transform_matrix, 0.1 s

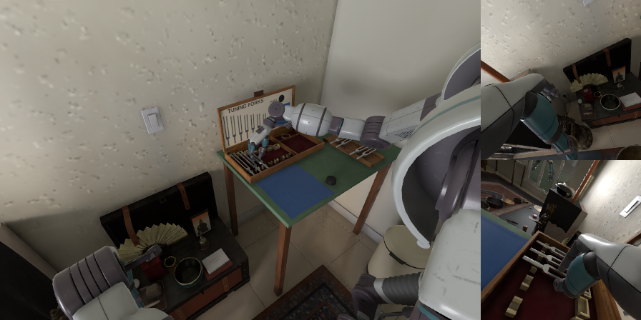R 746 -201 38, 0 14 -99, 30 94 13, 6, tips 22 40 153, 24 76 154, 9 56 79. L 562 543 161, 0 0 -100, -100 0 0, 119, tips 21 13 152, 30 -130 154, 6 -130 154. Base. Camera 146 517 748, 56 -56 -61, -73 -68 -5
right matrix: -0.953 0.303 -0.004 0.746 0.299 0.944 0.140 -0.201 0.046 0.133 -0.990 0.038; gripper: 0.006; thumb: 0.022 0.040 0.153; index: 0.024 0.076 0.154; middle: 0.009 0.056 0.079
left matrix: 0.000 -1.000 -0.001 0.562 -1.000 0.000 0.000 0.543 0.000 0.001 -1.000 0.161; gripper: 0.119; thumb: 0.021 0.013 0.152; index: 0.030 -0.130 0.154; middle: 0.006 -0.130 0.154
base: 0.000 0.000 0.000

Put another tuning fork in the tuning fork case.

right matrix: -0.954 0.299 0.023 0.745 0.300 0.944 0.135 -0.202 0.019 0.136 -0.991 0.035; gripper: 0.000; thumb: 0.024 0.055 0.149; index: 0.025 0.062 0.150; middle: 0.009 0.055 0.079
left matrix: 0.000 -1.000 0.000 0.562 -1.000 0.000 0.000 0.543 0.000 0.000 -1.000 0.161
